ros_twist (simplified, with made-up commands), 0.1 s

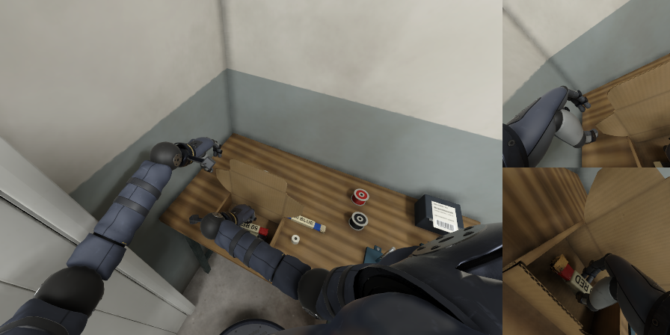R 462 -164 39, -20 -28 -94, 72 -69 5, 24, tips 16 27 125, 24 66 125, 6 66 125, -10 43 56, -22 42 51. L 626 -120 242, 10 -24 -96, -72 65 -24, 44, tips 15 -17 124, 23 -76 125, 6 -76 125, -10 -40 66, -22 -39 59. Base. Head -24 50. Camera 121 -31 802, 59 -26 -77, -41 -91 0

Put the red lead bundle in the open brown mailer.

right_twist: {linear: {x: 0.000, y: 0.000, z: 0.000}, angular: {x: 0.00, y: 0.00, z: 0.00}}
right_gripper: {position: 0.026}
right_thumb: {thumb_x: -0.005, thumb_y: -0.016, thumb_z: 0.001}
right_index: {index_x: -0.001, index_y: 0.021, index_z: 0.001}
right_middle: {middle_x: 0.001, middle_y: 0.021, middle_z: 0.000}
right_ring: {ring_x: 0.000, ring_y: 0.000, ring_z: 0.000}
right_little: {little_x: 0.000, little_y: 0.000, little_z: 0.000}
left_twist: {linear: {x: 0.000, y: 0.000, z: 0.000}, angular: {x: 0.00, y: 0.00, z: 0.00}}
left_gripper: {position: 0.044}
left_thumb: {thumb_x: 0.000, thumb_y: 0.000, thumb_z: 0.000}
left_index: {index_x: 0.000, index_y: 0.000, index_z: 0.000}
left_middle: {middle_x: 0.000, middle_y: 0.000, middle_z: 0.000}
left_ring: {ring_x: 0.000, ring_y: 0.000, ring_z: 0.000}
left_little: {little_x: 0.000, little_y: 0.000, little_z: 0.000}
cmd_vel: {linear: {x: 0.000, y: 0.000}, angular: {z: 0.00}}
head: {pan: 0.00, tilt: 0.00}
